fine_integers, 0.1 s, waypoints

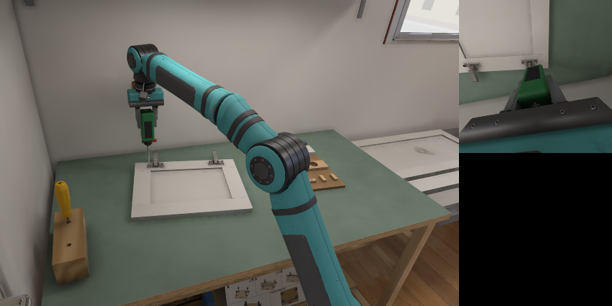R 893 288 1018, 1 0 -100, 9 100 0, 42. Base. Camera -115 524 1512, 75 -43 -50, -45 -89 8
89255,28752,101847,1384,31256,50,4184,0,0,0

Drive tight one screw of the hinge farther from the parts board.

89284,28769,101229,1261,31392,39,3184,-5,-7,1
